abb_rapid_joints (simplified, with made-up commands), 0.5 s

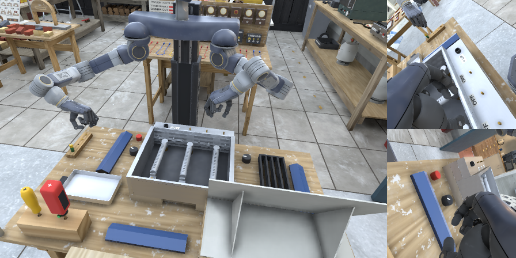R joints 66 70 -69 71 111 -100 -114, 474 -323 117, 31 23 -92, -42 90 8, 10, tips 18 29 107, 18 65 108, 6 43 74, -10 40 66, -21 39 60. L joints 62 78 -59 98 113 -100 -49, 400 221 223, 0 0 -100, 0 100 0, 35, tips 15 -22 124, 24 -72 125, 6 -72 125, -10 -40 66, -21 -39 59. Torso joints 523. Base. Camera 1217 229 761, -79 -10 -61, -15 99 4
T_ROB_R: MoveAbsJ [66.2,69.9,-68.5,70.7,110.9,-100.2,-114.2], v10, fine, tool0;
T_ROB_R: g_MoveTo 10.4;
T_ROB_R: Set_thumb [17.8,28.9,106.5];
T_ROB_R: Set_index [17.6,65.2,108.1];
T_ROB_R: Set_middle [6.0,43.4,74.5];
T_ROB_R: Set_ring [-9.7,40.3,65.8];
T_ROB_R: Set_little [-21.4,39.1,59.9];
T_ROB_L: MoveAbsJ [62.2,78.2,-59.1,97.5,112.6,-99.8,-48.7], v10, fine, tool0;
T_ROB_L: g_MoveTo 34.5;
T_ROB_L: Set_thumb [14.8,-22.1,124.1];
T_ROB_L: Set_index [23.8,-71.6,124.9];
T_ROB_L: Set_middle [6.2,-71.8,124.8];
T_ROB_L: Set_ring [-9.7,-39.9,65.8];
T_ROB_L: Set_little [-21.5,-39.0,59.5];
Set_torso [522.9];
Set_base [0.0,0.0,0.0];

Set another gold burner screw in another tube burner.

T_ROB_R: MoveAbsJ [69.7,68.5,-76.5,59.1,109.6,-104.9,-135.7], v200, fine, tool0;
T_ROB_R: g_MoveTo 10.5;
T_ROB_R: Set_thumb [17.7,29.1,106.6];
T_ROB_R: Set_index [17.4,64.6,107.9];
T_ROB_R: Set_middle [5.7,43.7,74.0];
T_ROB_R: Set_ring [-10.0,40.4,65.4];
T_ROB_R: Set_little [-21.3,39.1,59.9];
T_ROB_L: MoveAbsJ [62.2,78.1,-59.2,97.5,112.5,-99.7,-48.8], v10, fine, tool0;
T_ROB_L: g_MoveTo 34.7;
T_ROB_L: Set_thumb [14.9,-22.7,124.1];
T_ROB_L: Set_index [23.8,-71.6,124.8];
T_ROB_L: Set_middle [6.1,-71.8,124.8];
T_ROB_L: Set_ring [-9.8,-39.8,65.8];
T_ROB_L: Set_little [-21.1,-39.1,59.0];
Set_base [0.2,-0.1,0.0];
